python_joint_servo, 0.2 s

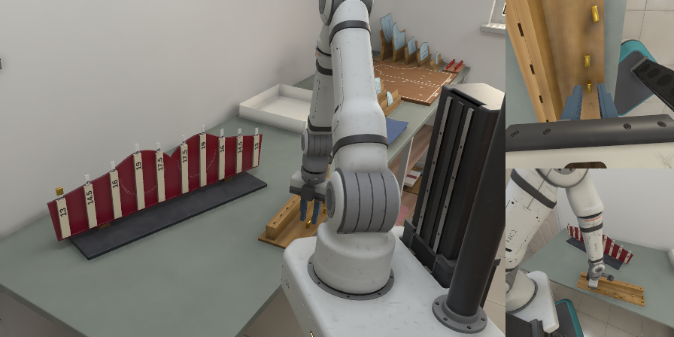R joints 100 37 133 0 10 -150, -6 -369 40, 0 0 -100, -76 65 0, 22. Torso joints 532. Base. Camera 461 682 768, -25 -85 -46, -97 26 4
arm.servo_j([1.748, 0.640, 2.318, 0.000, 0.180, -2.609])
arm.gripper.move(0.022)
torso.move(0.532)
base.move(0.000, 0.000, 0.000)

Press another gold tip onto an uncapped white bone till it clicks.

arm.servo_j([1.749, 0.671, 2.313, -0.001, 0.153, -2.608])
